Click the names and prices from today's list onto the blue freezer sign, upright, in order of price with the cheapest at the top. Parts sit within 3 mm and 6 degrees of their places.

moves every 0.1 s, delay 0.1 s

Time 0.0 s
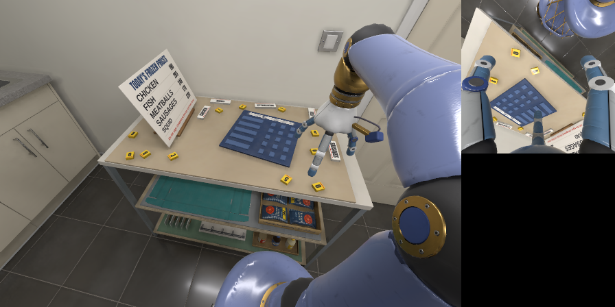C546 R558590341500600499400500501142t500418647i571541647m429541647e540531262

hold
R500497500
R500491500e500491500
R500483500e500482500
R500476500e500477500
R500474500e500478501
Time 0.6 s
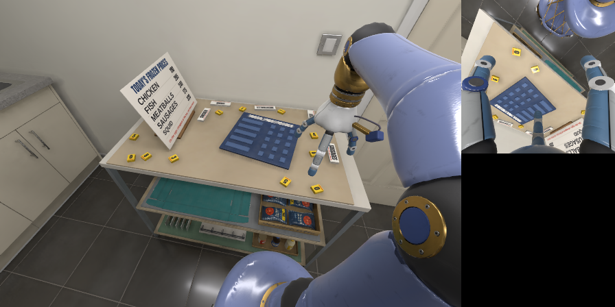C546 R558589341500600499400500501142t500418647i571541647m429541647e540532262

R500474500e500478501
R500477500e500478500
R500479500e500478500
R500483500e500479500
R500489500e500483500
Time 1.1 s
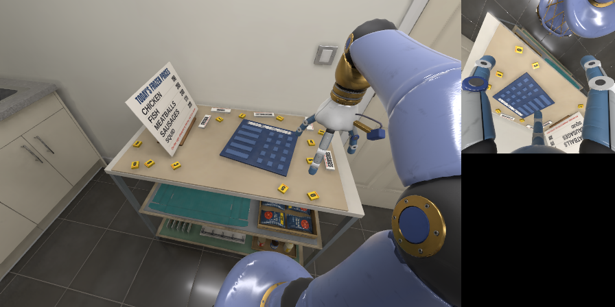C546 R558588341500600499400500501142t500418647i571541647m429541647e540532262

hold
hold
hold
hold
hold
B501502500
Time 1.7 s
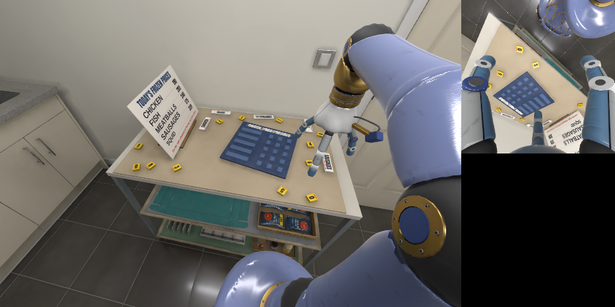C546 R558590341500600499400500501142t500418647i571541647m429541647e540531262

B502507499
B505513497
R499500500 B508520496
B510527495
B512533494
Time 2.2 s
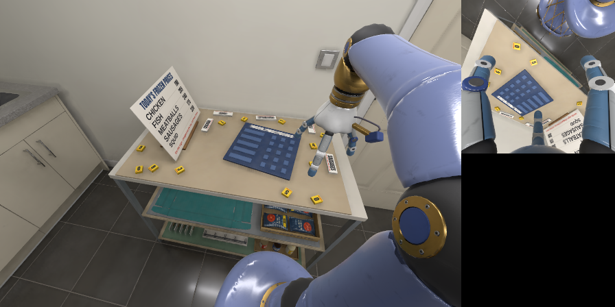C546 R558590341500600499400500501142t500418647i571541647m429541647e541531262

B514539493
B517545492
B519550491
B520554490
B522559489
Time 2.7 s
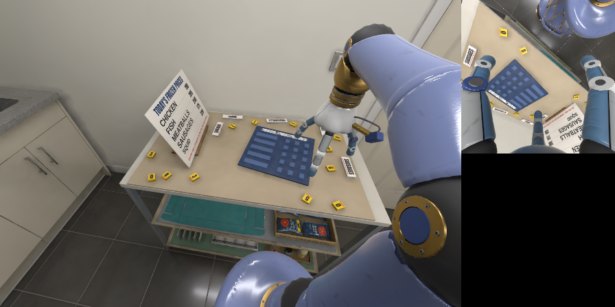C546 R558590341500600499400500501142t500418647i571541647m429541647e543531261

B523562489
B525566489
B525567488
B526568487
B526569487
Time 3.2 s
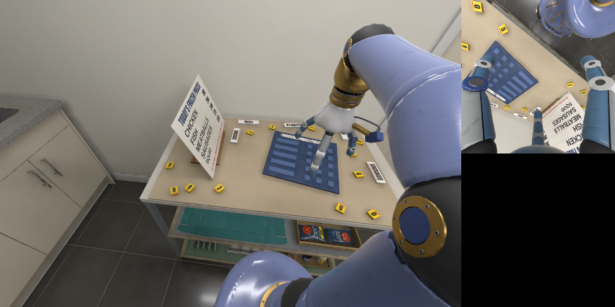C546 R558590341500600499400500501142t500418647i571541647m429541647e544531261

B526570488
B526569488
B526567488
B525566488
B524563488
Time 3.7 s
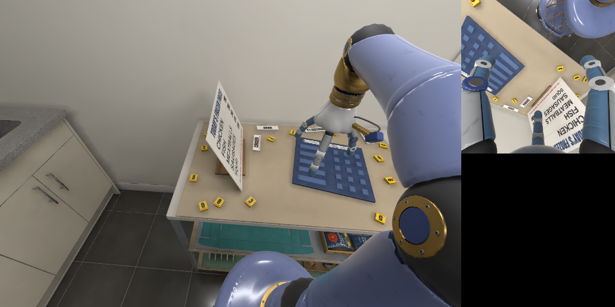C546 R558590341500600499400500501142t500418647i571541647m429541647e544531261

B523560489
B521556490
B519552491
B517547492
B515541493
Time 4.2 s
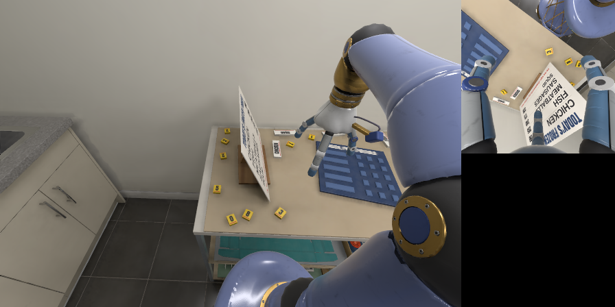C546 R558590341500600499400500501142t500418647i571541647m429541647e543531261

B513535493
B511529494
B509522496
B506516498
B503509499
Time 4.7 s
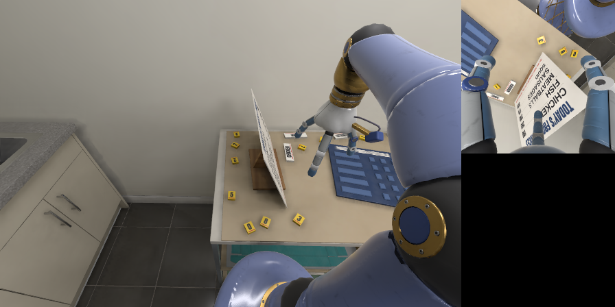C546 R558590341500600499400500501142t500418647i571541647m429541647e541531262

hold
hold
hold
hold
hold
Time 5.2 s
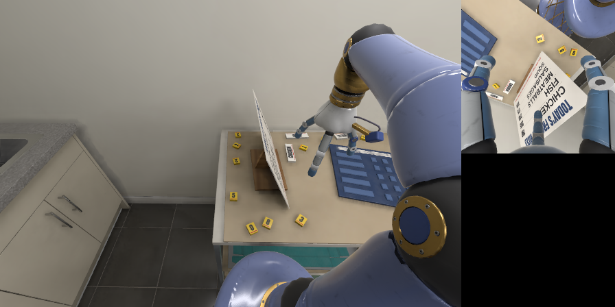C546 R558590341500600499400500501142t500418647i571541647m429541647e540531262

hold
R487491500501501500500t500505500i496498500m504498500
R471484501501503499500t500510500i491495500m509495500
R455483503501504499500t500511500i490494500m510494500
R444486505502505499500t500510500i491495500m509495500
R438490503503506500500t500507500i491495500m509495500
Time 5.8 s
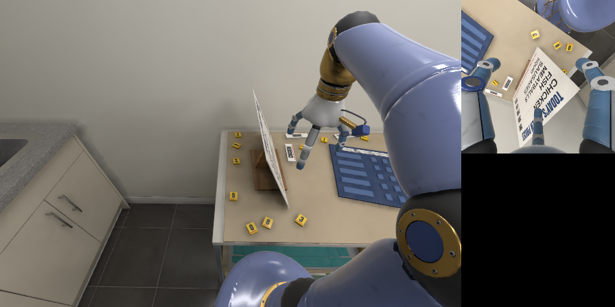C546 R547585342501600500400501505129t500427647i562536647m438536647e540531261

R436493498503507500500t500506500i491495500m509495500
R436497492503508500500t500505500i491495500m509495500
R438502487503508499500t500506500i491495500m509495500
R440510488503508500500t500507500i491494500m509494500
R442519493503508500500t500508500i491494500m509494500
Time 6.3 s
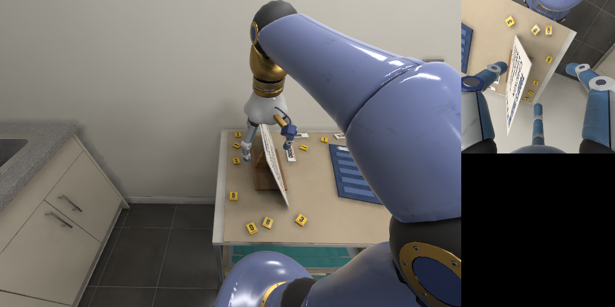C546 R515582340505600506402504518102t500438647i549529647m451529647e538531260

R447530505504508500500t500508500i490494500m510494500
R454538514504508500500t500508500i490494500m510494500
R460545520504508500500t500508500i489494500m511494500
R465550522504508500500t500508500i495497500m505497500
R470553522504508500500t500511500i495498500m505498500
